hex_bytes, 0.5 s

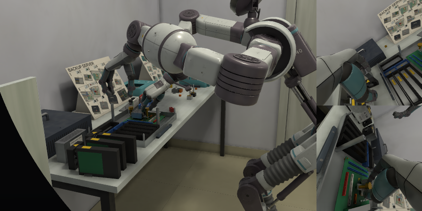R -72 472 1526, -40 83 38, -77 -8 -63, 12, tips 22 35 153, 23 79 155, 9 55 82. L -160 310 1228, -1 100 0, 92 1 -39, 63, tips 22 -17 153, 30 -99 154, 6 -100 154. Base. Camera 1325, -1 29 96, 100 4 0

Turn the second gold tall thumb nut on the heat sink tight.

800800800800800800D487F87CB8007F38568007FA7F2859800800800800800800796800800800800800800800800800800800800
